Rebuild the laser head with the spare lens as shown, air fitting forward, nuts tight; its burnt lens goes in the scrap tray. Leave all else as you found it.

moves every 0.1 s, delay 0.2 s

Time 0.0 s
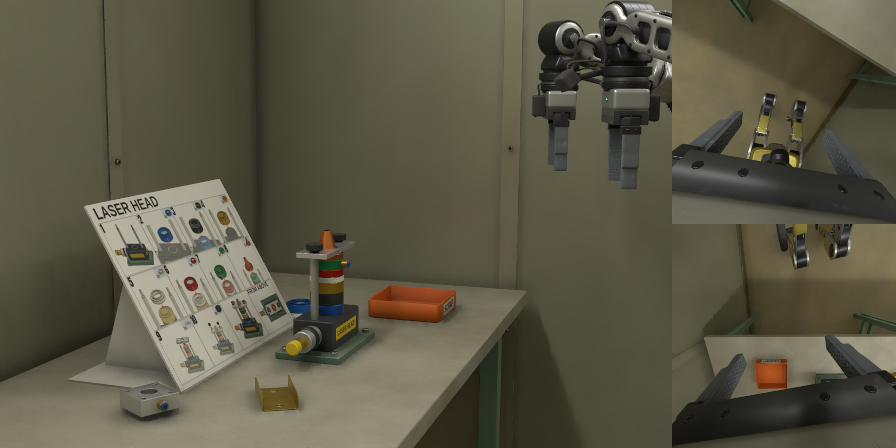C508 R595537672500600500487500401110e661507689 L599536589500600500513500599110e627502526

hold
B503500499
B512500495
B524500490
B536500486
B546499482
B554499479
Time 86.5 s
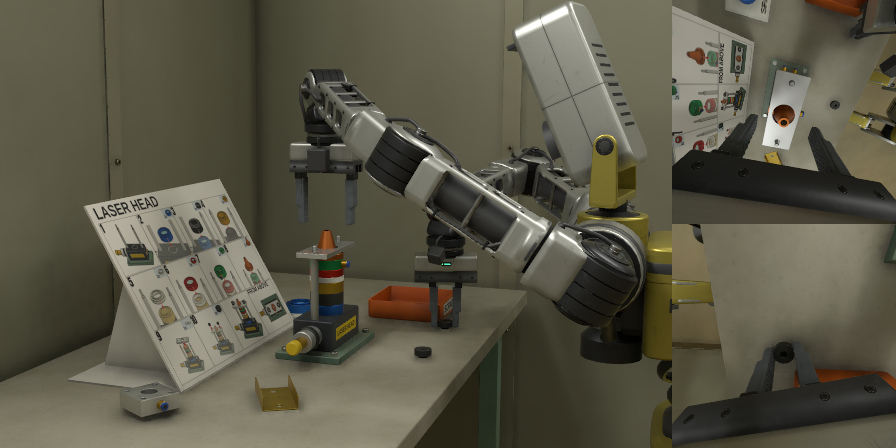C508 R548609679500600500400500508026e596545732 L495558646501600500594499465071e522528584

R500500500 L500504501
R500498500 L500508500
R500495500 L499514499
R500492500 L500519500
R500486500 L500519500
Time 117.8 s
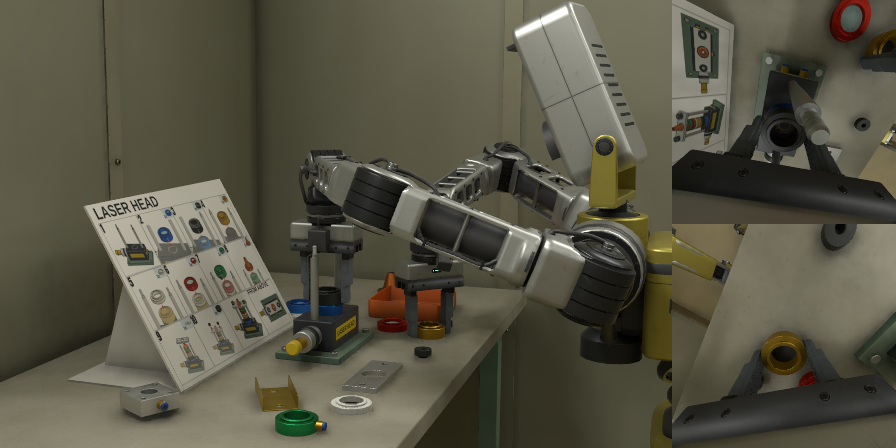C508 R540610665500600500409500459068e581542723 L496590646500600501594500465055e514540576

R500495500 L500499500500500500490
R500491500e502492498 L500499500500500500490
R500486500 L500495500
R500482499 L500492500
R500483500 L500490500
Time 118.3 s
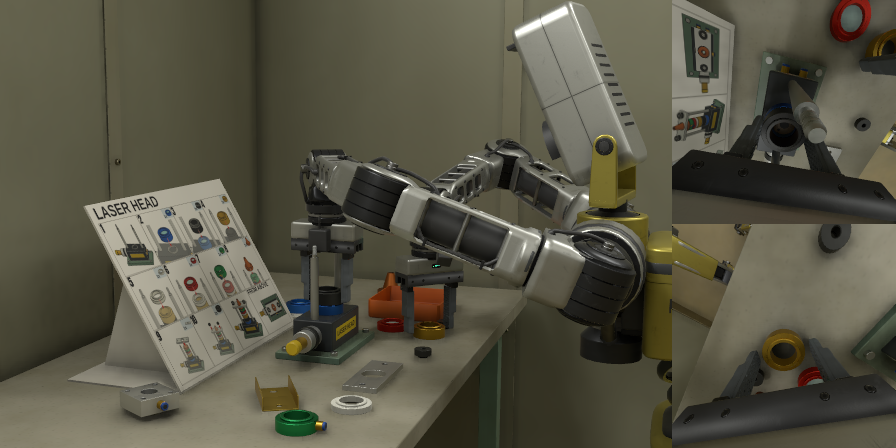C508 R540606665500600500409500459068e581539723 L495590646500600500594500465055e514539576

R500489500 L500489500
R500495500 L500490500
R500498500 L500491500
hold
L500498500
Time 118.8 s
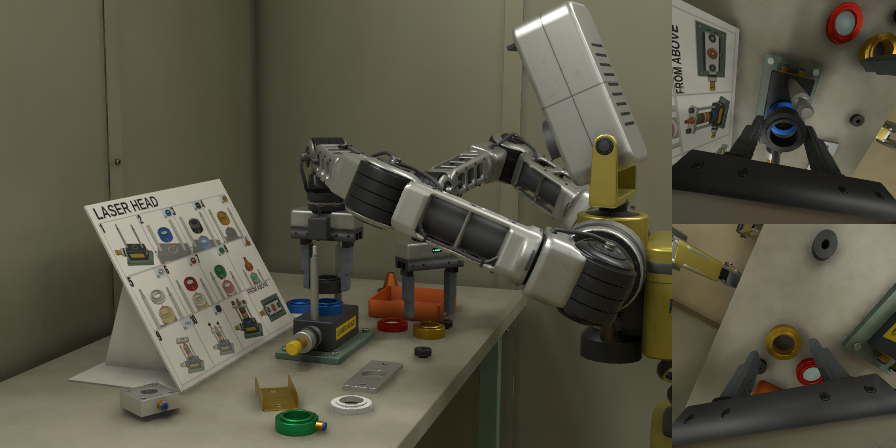C508 R540601665500600500409500459068e582537723 L495585646500600500593501465055e514538576

hold
hold
L505500498
R500500500501500500500 L512500496
L520499492e500493487
L528499490e501491484
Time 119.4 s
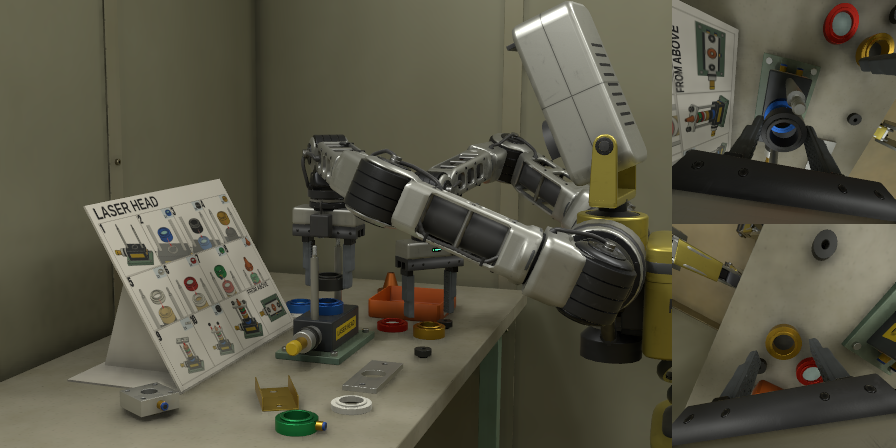C508 R540601665500600500409500459068e582537722 L498584645499600500594501465055e514537575

L532500488e501493482
L532501486e500495482
L528505481e499497478
R500500500500501501497 L521510475e498500474
R498499498500505502500 L510515468e497505468
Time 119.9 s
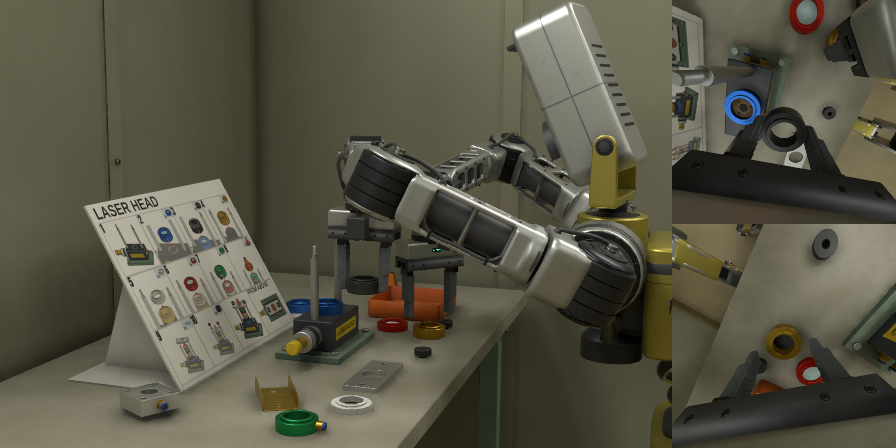C508 R540601665500600500409500459068e582537722 L512584639499600501594501465055e515534567

R494496496500510503500 L500517464e497509464
R489492493500518506500 L491518462e498513463
R486489491500526509500 L485517462e501512463
R484487489499530511500 L482514462e503512463
R483488489498532511500 L481511462e505512464
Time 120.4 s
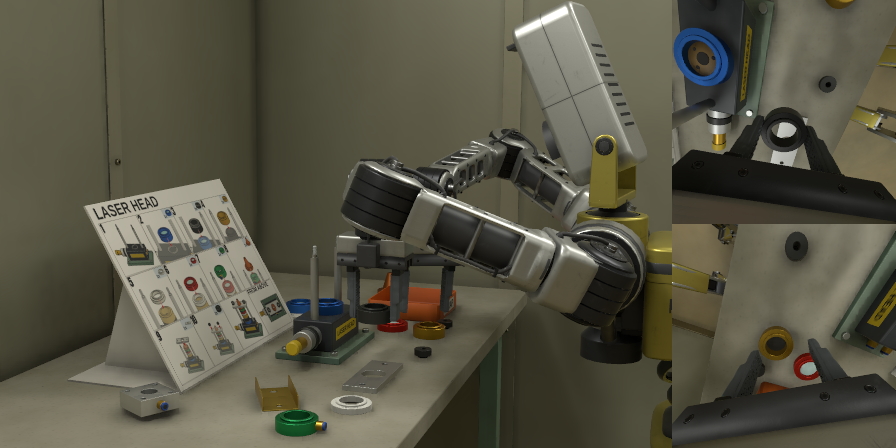C508 R536598662491600502402492484065e582533720 L512594618500600501594501465055e513538546

R482489489496532511500 L481509463e507511466
R482489490496532512500 L482507465500499500500e509510469
R482489489495532513500 L486505473e507508479
R483490488494532513500 L491503483e505504487
R483491489492531513500 L495502493
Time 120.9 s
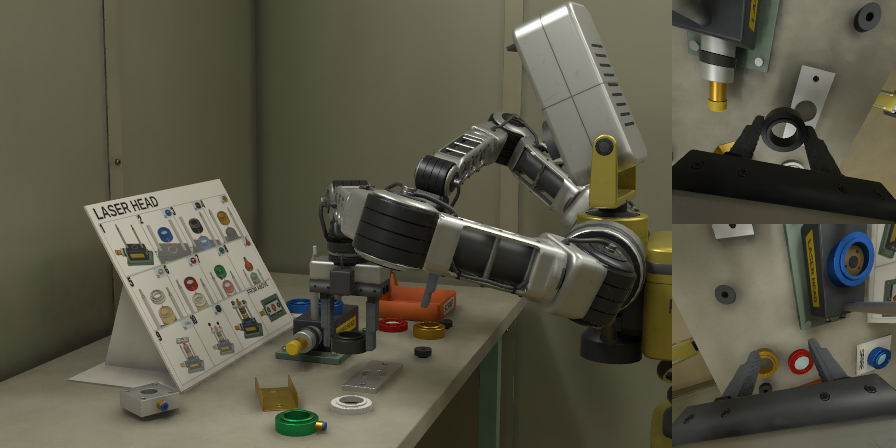C508 R527592657474596506411473537065e580527715 L503599601500600501594500465055e516543531

R482492490491531513500 L499500498
R482492490491530513500
R483492489490530514500
R483492489489530515500e495488481
R482493489488529515500e494489480
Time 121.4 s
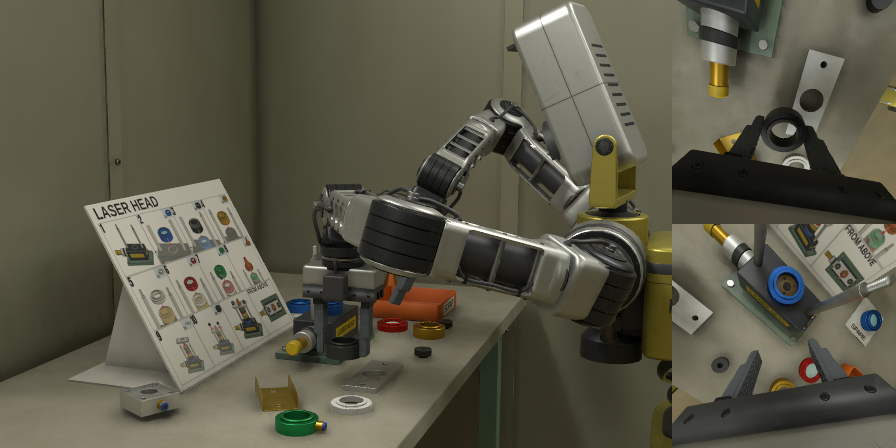C508 R517587651456589513454466582065e576521706 L502599598500600501594500465055e518544527

R482493489487528515500e493492480
R483493490486527516500
R484494490486526516500
R485496490487523515500
R488497493490517512500
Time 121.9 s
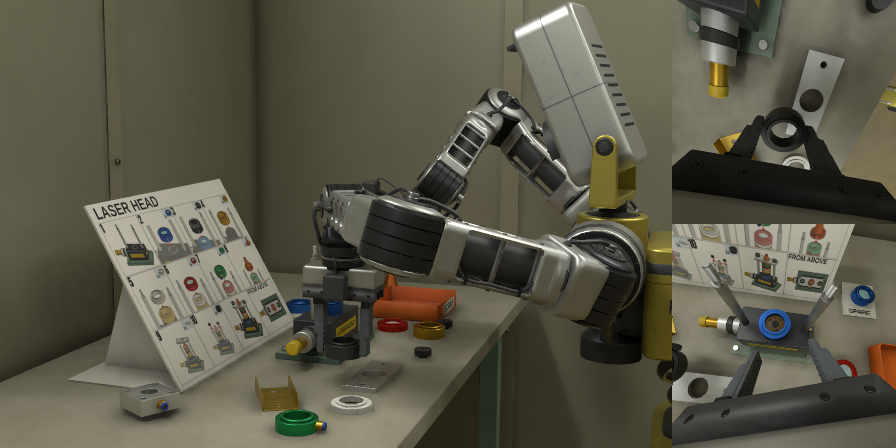C508 R507583645439577521516486598065e571516693 L502599598500600501594501465055e518544527

R493498496493511508500
R497499498496506504500
hold
hold
hold
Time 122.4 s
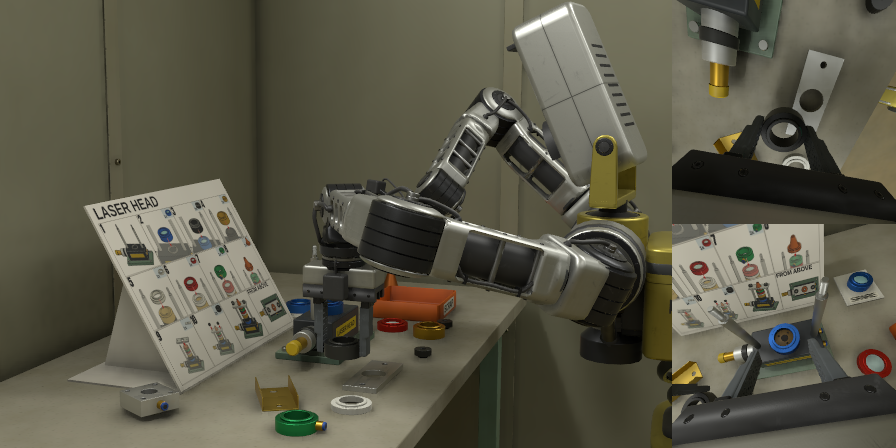C508 R503582643434571525535500594065e569516689 L502599598500600501594501465055e518544527

R498503501
R494506502
R490510504
R487514505
R486515505500499500500
R486514505
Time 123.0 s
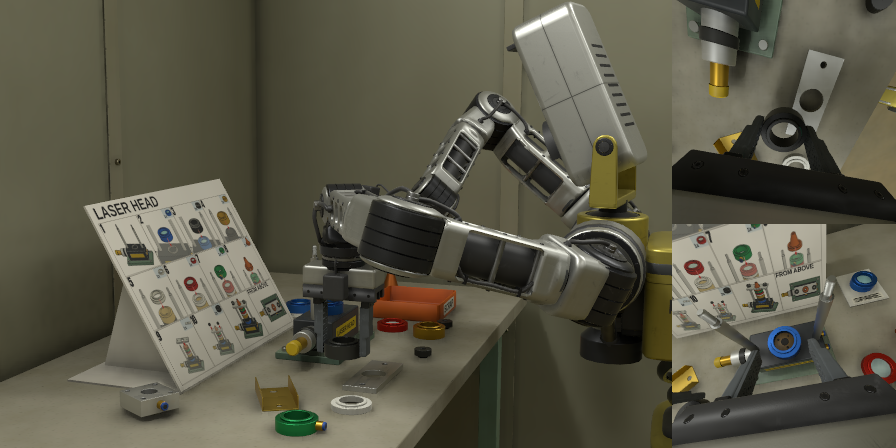C508 R500585644434571525535500594065e567518689 L502599598500600501594501465055e518544527

R489512504
R491509504
R494506503
R496503501
hold
